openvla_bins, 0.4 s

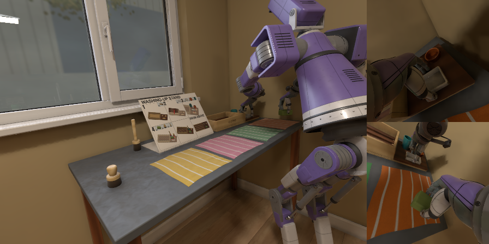R 693 -76 1210, 8 97 21, -15 -19 97, 39, tips 15 18 124, 23 72 125, 6 72 125, -10 43 56. L 515 -58 1437, 9 97 21, 60 11 -79, 69, tips 15 -5 124, 24 -90 125, 6 -89 125, -10 -40 64. Base. Camera 329, -8 -97 -21

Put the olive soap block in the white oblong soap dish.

128 128 128 128 128 128 66 128 128 128 128 128 128 128 128 128 128 128 128 129 128 128 128 128 128 179 128 128 128 128 129 128 128 129 128 128 128 128 128 128 128
